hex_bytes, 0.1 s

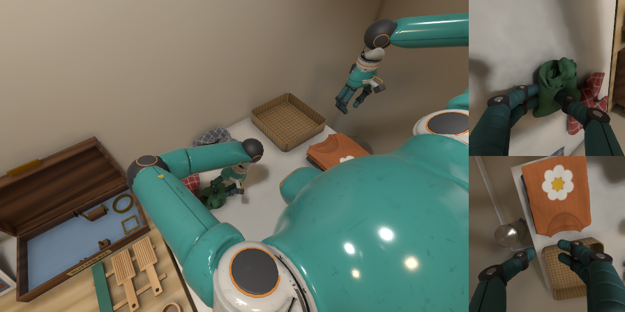R 359 524 598, 1 100 0, -93 1 -37, 33, tips 0 -26 145, 12 24 147, -12 25 146. L -102 718 394, -49 87 -9, -85 -50 -16, 22, tips 0 20 146, 12 -17 147, -12 -19 146. Base. Camera 1545, -6 79 61, 100 8 0

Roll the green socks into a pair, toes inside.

800800800800800800BBD800800800800800800800800800800800800800800800E658007EB80180081080180080D800800800800
